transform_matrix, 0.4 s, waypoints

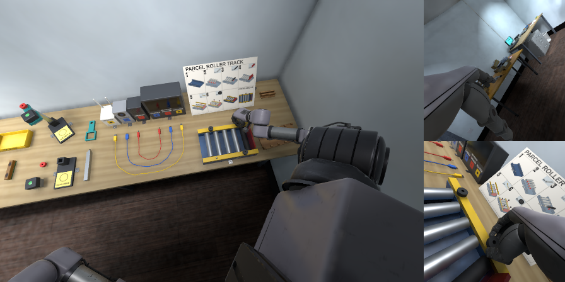R 285 -516 79, 0 0 -100, 94 -33 0, 21, tips 15 27 124, 22 63 125, 5 64 125, -12 43 56, -28 40 51. L 436 495 297, -26 37 -89, 11 -91 -41, 96, tips 15 12 123, 26 -105 124, 5 -106 125, -16 -106 122, -40 -102 103. Base. Head -60 68. Camera 189 -49 924, 19 -32 -93, -87 -50 0
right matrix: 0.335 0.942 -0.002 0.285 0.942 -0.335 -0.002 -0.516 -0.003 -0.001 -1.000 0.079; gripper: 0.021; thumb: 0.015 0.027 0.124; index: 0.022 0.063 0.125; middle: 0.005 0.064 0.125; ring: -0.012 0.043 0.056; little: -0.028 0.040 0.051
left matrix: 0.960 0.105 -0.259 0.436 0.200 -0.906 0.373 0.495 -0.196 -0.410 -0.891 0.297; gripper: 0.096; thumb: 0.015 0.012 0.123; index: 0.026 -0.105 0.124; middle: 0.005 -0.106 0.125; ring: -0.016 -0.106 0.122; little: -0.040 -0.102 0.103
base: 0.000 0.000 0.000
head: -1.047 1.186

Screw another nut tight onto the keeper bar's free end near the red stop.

right matrix: 0.435 0.901 -0.002 0.285 0.901 -0.435 -0.002 -0.516 -0.002 -0.001 -1.000 0.078; gripper: 0.007; thumb: 0.017 0.039 0.121; index: 0.022 0.058 0.124; middle: 0.005 0.057 0.123
left matrix: 0.960 0.106 -0.260 0.436 0.201 -0.906 0.373 0.495 -0.196 -0.410 -0.891 0.297
